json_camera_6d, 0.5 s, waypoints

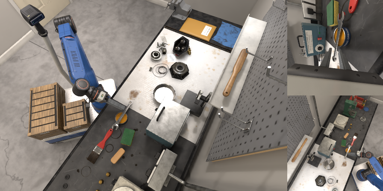R -138 78 1045, 83 46 33, -43 13 90, 28. Camera 1025, -3 -43 -90
{"arm": {"position": [-0.138, 0.078, 1.045], "rotation": [-0.368, 0.881, -0.298, -0.427, 0.125, 0.896], "gripper": 0.028}}

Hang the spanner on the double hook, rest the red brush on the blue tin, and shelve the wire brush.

{"arm": {"position": [-0.109, 0.093, 1.059], "rotation": [-0.361, 0.883, -0.300, -0.429, 0.128, 0.894], "gripper": 0.028}}
